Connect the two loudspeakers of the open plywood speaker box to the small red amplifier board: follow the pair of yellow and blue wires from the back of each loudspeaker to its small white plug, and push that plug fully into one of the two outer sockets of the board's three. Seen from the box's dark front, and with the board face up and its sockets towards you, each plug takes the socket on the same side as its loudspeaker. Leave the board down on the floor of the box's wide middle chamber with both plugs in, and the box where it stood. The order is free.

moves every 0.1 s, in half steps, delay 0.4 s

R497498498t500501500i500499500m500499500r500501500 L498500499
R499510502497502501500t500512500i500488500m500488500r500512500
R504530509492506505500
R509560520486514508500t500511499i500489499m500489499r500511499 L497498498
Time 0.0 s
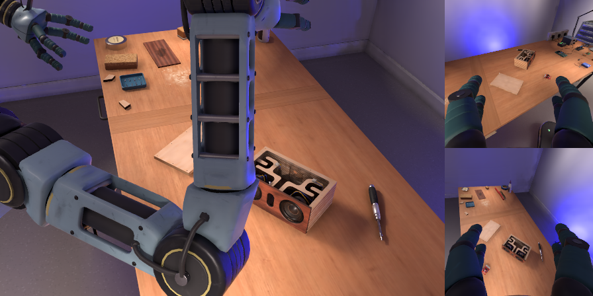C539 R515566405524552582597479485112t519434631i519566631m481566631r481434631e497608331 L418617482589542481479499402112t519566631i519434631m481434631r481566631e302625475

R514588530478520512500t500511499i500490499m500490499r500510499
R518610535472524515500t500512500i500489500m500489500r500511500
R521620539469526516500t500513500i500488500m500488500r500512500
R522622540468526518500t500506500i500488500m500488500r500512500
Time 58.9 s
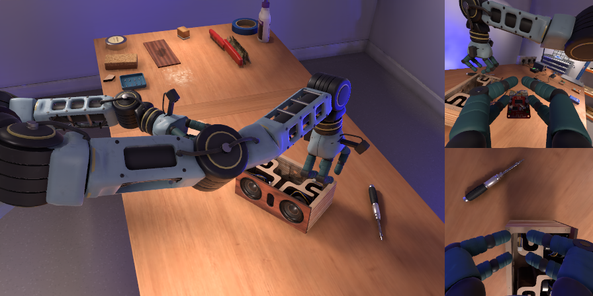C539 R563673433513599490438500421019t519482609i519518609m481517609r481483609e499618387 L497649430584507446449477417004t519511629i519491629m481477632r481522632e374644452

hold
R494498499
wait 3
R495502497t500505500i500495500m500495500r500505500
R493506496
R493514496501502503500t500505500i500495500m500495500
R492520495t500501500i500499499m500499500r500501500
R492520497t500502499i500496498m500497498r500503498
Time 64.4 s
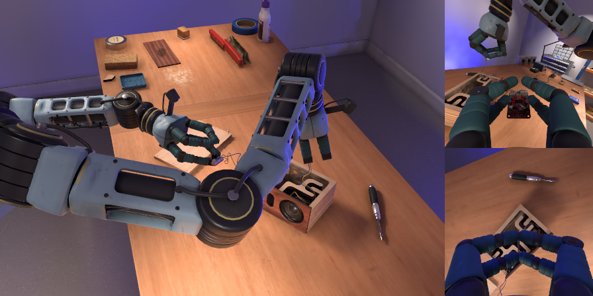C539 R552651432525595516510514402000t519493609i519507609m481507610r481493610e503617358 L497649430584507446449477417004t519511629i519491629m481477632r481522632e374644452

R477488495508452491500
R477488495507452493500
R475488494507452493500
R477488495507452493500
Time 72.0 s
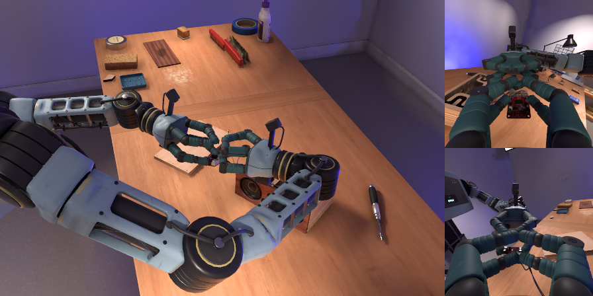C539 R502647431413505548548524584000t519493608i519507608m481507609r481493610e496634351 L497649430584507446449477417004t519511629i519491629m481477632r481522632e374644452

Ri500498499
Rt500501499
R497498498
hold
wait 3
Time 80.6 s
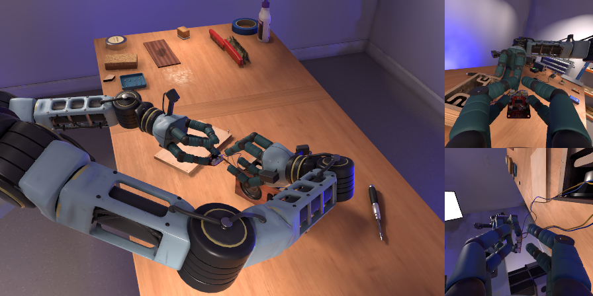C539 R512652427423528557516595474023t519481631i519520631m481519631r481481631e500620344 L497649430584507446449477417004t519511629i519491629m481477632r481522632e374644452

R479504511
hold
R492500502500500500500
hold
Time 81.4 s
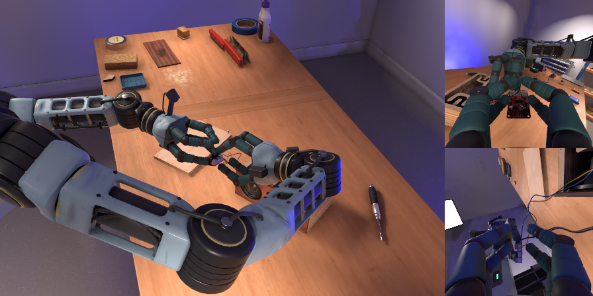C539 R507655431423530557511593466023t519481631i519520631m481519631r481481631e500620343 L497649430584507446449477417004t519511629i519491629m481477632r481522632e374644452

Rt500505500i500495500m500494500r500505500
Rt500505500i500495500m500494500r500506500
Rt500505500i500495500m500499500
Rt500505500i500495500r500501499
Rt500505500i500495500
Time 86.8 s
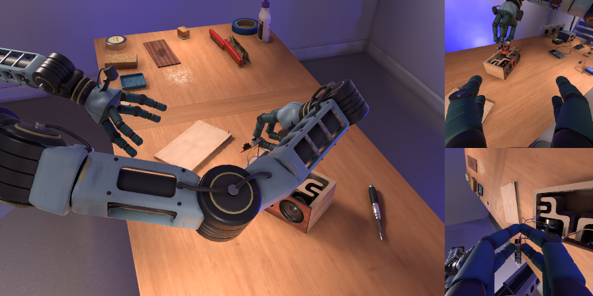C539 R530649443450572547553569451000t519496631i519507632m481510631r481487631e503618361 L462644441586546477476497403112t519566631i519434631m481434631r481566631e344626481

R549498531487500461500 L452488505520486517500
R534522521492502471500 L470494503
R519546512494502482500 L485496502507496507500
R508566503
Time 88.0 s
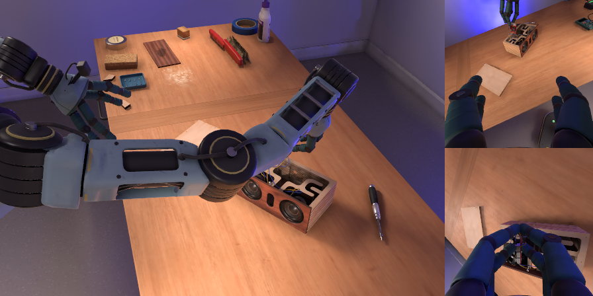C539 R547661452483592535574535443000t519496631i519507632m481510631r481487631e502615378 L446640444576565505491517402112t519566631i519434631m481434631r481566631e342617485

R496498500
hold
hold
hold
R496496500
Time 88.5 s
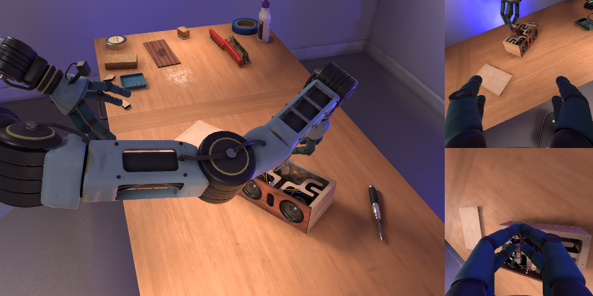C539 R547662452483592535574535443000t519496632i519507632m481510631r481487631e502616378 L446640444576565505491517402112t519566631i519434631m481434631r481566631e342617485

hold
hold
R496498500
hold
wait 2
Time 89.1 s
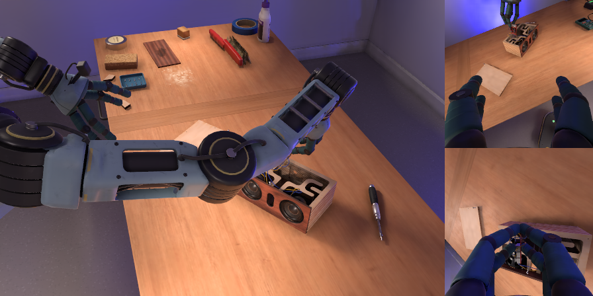C539 R547662453483592535574535443000t519496632i519507632m481510631r481487631e502616378 L446640444576565505491517402112t519566631i519434631m481434631r481566631e342617485

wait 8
R497498498
R497506498
R497516498
R497530498
R497542498
R499550497
R498552496
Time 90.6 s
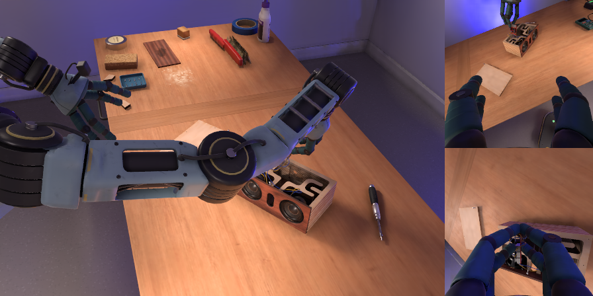C539 R547662453483592535574535443000t519496632i519507632m481510631r481487631e502616378 L446640444576565505491517402112t519566631i519434631m481434631r481566631e342617485

R499544497
R497536498
R497526498
R497520498
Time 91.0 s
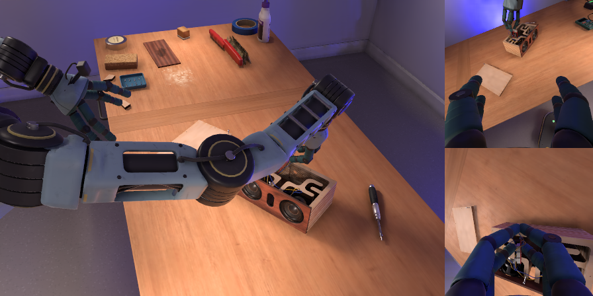C539 R547670452483592535574535443000t519496632i519507632m481510631r481487631e501618379 L446640444576565505491517402112t519566631i519434631m481434631r481566631e342617485

R497516498
R497516498
R496512500
R496510500
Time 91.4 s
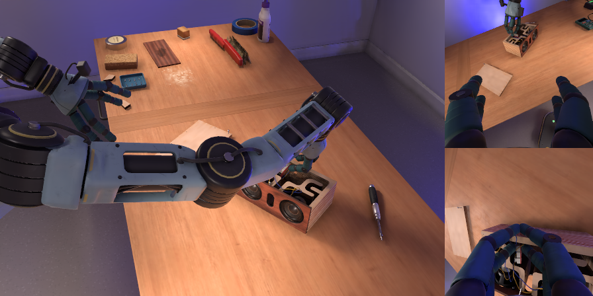C539 R547676452483592535574535443000t519496632i519507632m481510631r481487631e500620380 L446640444576565505491517402112t519566631i519434631m481434631r481566631e342617485

hold
hold
R497498498
hold
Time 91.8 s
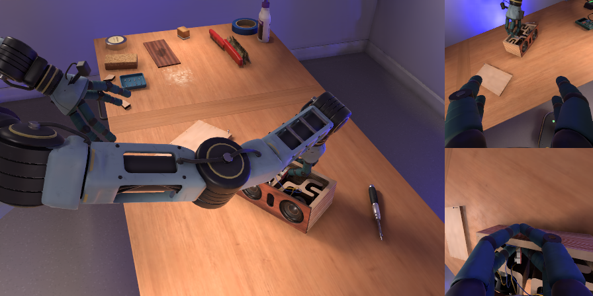C539 R547679452483592535574535443000t519496632i519507632m481510631r481487631e500621381 L446640444576565505491517402112t519566631i519434631m481434631r481566631e342617485

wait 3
R497496498
hold
hold
Rt500512494i500480489m500483492r500518492
R497498498t500501497i500493494m500493496r500508496
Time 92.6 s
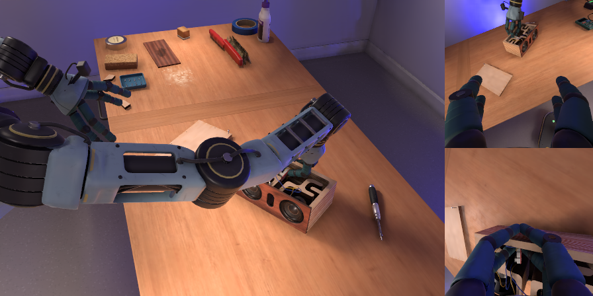C539 R547679452483592535574535443000t519496632i519507632m481510631r481487631e500621381 L446640444576565505491517402112t519566631i519434631m481434631r481566631e342617485

Rt500488499i500508498m500505499r500497499
Rt500484500i500513499m500509500r500493500
Rm500510500r500493500
Rm500507500
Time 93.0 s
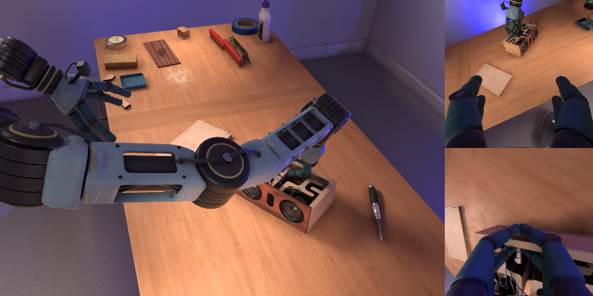C539 R547679452483592535574535443000t519496632i519507632m481510631r481487631e500621381 L446640444576565505491517402112t519566631i519434631m481434631r481566631e342617485

Rt500498500i500504500m500503500r500498500
hold
Rm500499500
Rr500499500
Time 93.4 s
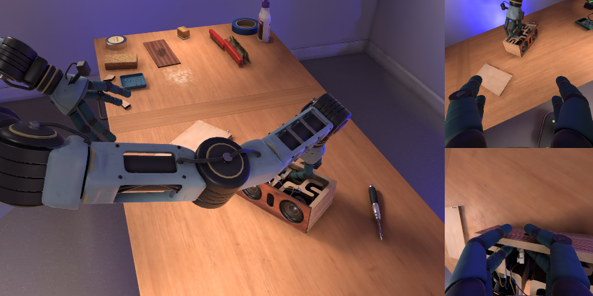C539 R547679452483592535574535443021t519481631i519517631m481519631r481481631e500621381 L446640444576565505491517402112t519566631i519434631m481434631r481566631e342617485

R495496497
R495494497
R495492497
R496490500r500498501
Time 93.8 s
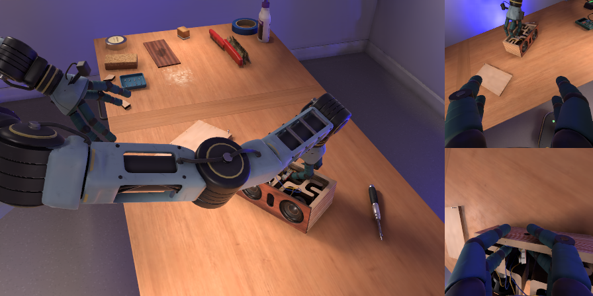C539 R547679452483592535574535443024t519480631i519520631m481520631r481481631e500621381 L446640444576565505491517402112t519566631i519434631m481434631r481566631e342617485

R496488500
R496486500
R497484498
R497482498
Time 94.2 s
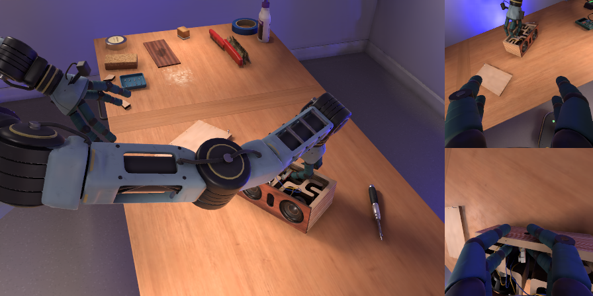C539 R547679452483592535574535443024t519480631i519520631m481520631r481481631e500621380 L446640444576565505491517402112t519566631i519434631m481434631r481566631e342617485

R497480498r500499500
R497476498
R497472498r500501499
R497470498
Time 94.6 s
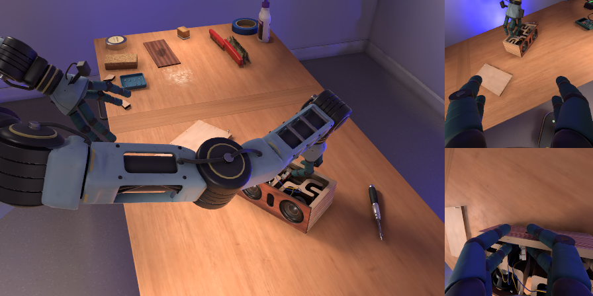C539 R547677452483592535574535443024t519480631i519520631m481520631r481480631e500621380 L446640444576565505491517402112t519566631i519434631m481434631r481566631e342617485

R497472498
hold
hold
hold
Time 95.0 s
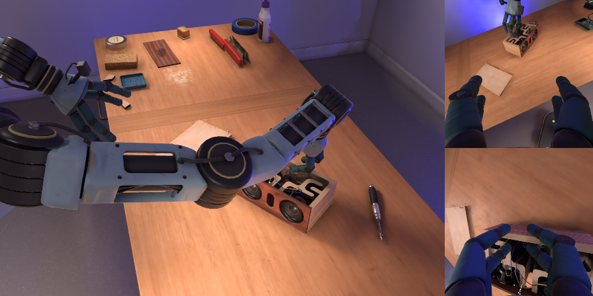C539 R547673452483592535574535443024t519480631i519520631m481520631r481480631e501620379 L446640444576565505491517402112t519566631i519434631m481434631r481566631e342617485

hold
R496476500t500494500i500506500m500506500r500494500
R495452497t500482500i500518500m500518500r500482500
R495420492504502498500t500472500i500529500m500529500r500471500
R497402482507504493500t500474500i500527500m500527500r500473500
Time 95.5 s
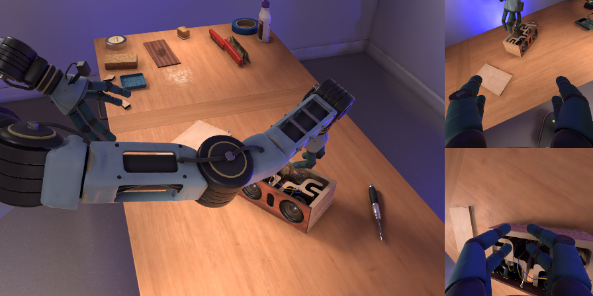C539 R547671452483592535574535443024t519480631i519520631m481520631r481480631e501619379 L446640444576565505491517402112t519566631i519434631m481434631r481566631e342617485

R496404460514510485500
R496418439519514477500
R492430422525518471500r500496500
R490436414528520470500
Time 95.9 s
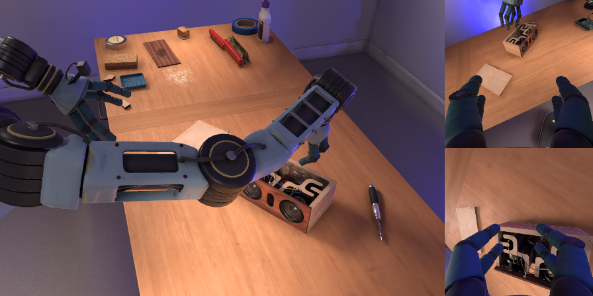C539 R547663452484592536574535443066t519458632i519540632m481540632r481460631e502617377 L446640444576565505491517402112t519566631i519434631m481434631r481566631e342617485

R488440413529520469500
R488442417529518469500
R487452431524516473500
R490462444520512479500 L497500501
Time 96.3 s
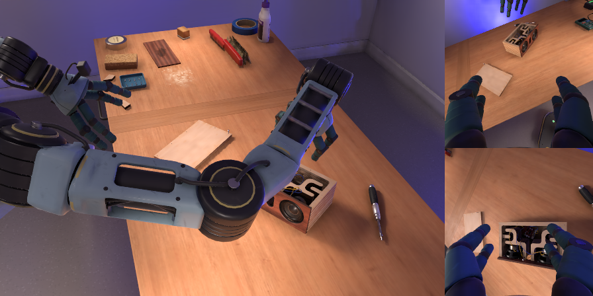C539 R548649442501588547574531440089t519447631i519552631m481552631r481448631e504613358 L446640444576565504491517402112t519566631i519434631m481434631r481566631e342617485

R493476465
R497488482
hold
hold
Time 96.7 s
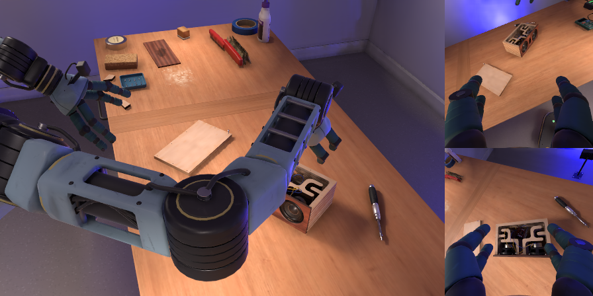C539 R547640430521578558572528437089t519447631i519553631m481553631r481447631e498597333 L445640444576564505491517402112t519566631i519434631m481434631r481566631e341617485

hold
hold
hold
hold
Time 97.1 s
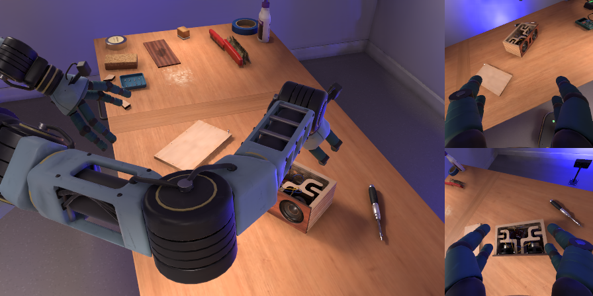C539 R547638427525575561572528436089t519447631i519553631m481553631r481447631e494590327 L446640444576565505491517402112t519566631i519434631m481434631r481566631e342617485

hold
hold
hold
hold
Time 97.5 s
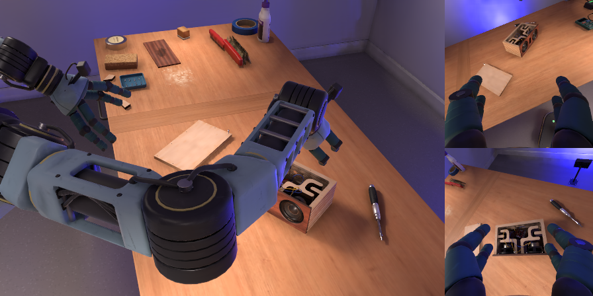C539 R547638427525575561572528436089t519447631i519553631m481553631r481447631e494590327 L446640444576565505491517402112t519566631i519434631m481434631r481566631e342617485

hold
hold
hold
hold
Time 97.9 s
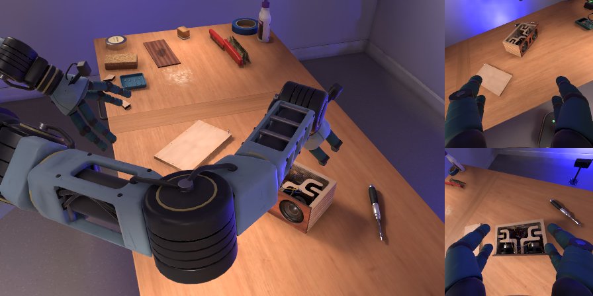C539 R547638427524575561572528436089t519447631i519553631m481553631r481447631e494590327 L446640444576565505491517402112t519566631i519434631m481434631r481566631e342617485

hold
hold
hold
hold
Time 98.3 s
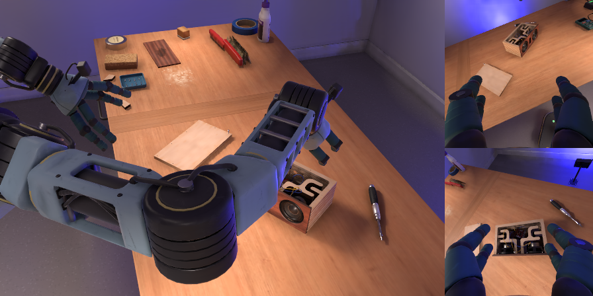C539 R547638427524575561572528436089t519447631i519553631m481553631r481447631e494590327 L446640444576565505491517402112t519566631i519434631m481434631r481566631e342617485

done
